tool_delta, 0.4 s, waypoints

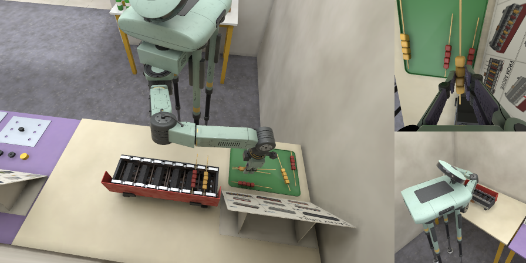R 251 857 382, 0 100 0, -1 0 -100, 18. Base. Camera 985, 2 83 56, 100 -2 0

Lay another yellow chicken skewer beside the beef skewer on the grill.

R404516463501500446497 B500500500
